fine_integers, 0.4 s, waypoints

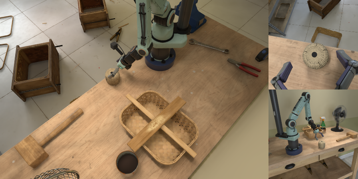R 152 -238 104, -20 -60 -78, -94 33 -1, 92. Camera 752 -95 854, -54 -4 -84, -2 100 -4
15152,-23774,10409,14634,-20742,5278,9200

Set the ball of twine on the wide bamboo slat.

14709,-25126,3378,14648,-20729,5259,9200
